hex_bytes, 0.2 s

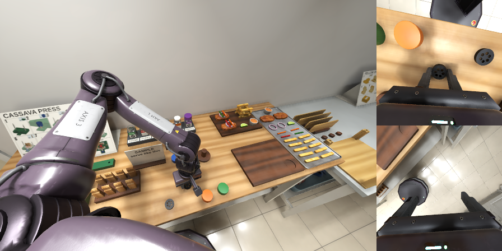R 580 352 33, 0 100 0, 94 0 -34, 110. L -6 607 226, 0 100 0, -94 0 -35, 38. Base. Head 20 44. Camera 620, 0 70 71, 100 0 0

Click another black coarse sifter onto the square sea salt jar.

8008008008008008000007DF7F874B7FA8017BAD08800800800800800
